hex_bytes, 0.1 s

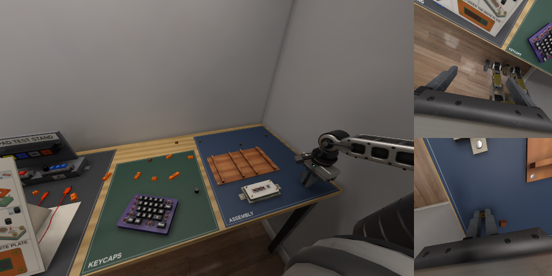R 400 468 348, 0 100 0, -28 0 96, 11. L -398 223 -13, 0 100 0, 88 0 48, 110. Base. Head -29 36. Camera 1304, 0 58 81, 100 0 0

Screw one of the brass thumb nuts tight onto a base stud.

8018017CB800800800EFF800800800800800800000800800800800800
